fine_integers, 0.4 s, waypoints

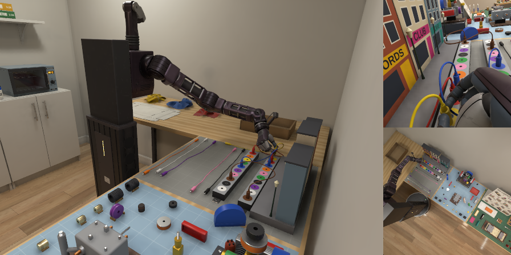R 215 -713 54, -3 -75 -66, -100 4 1, 2, tips 15 28 90, 16 48 92, 6 38 52, -8 37 47, -18 35 42. Base. Camera -732 -964 490, 75 56 -35, 61 -79 3
21514,-71298,5354,16802,-17397,7554,230,1464,2784,9037,1562,4774,9222,557,3772,5210,-824,3652,4684,-1850,3504,4228,0,0,0

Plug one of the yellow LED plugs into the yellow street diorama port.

20737,-71361,5252,16690,-17311,7700,17,1579,3680,8635,1729,3970,8809,555,3774,5201,-834,3623,4722,-1830,3506,4218,0,-1,0
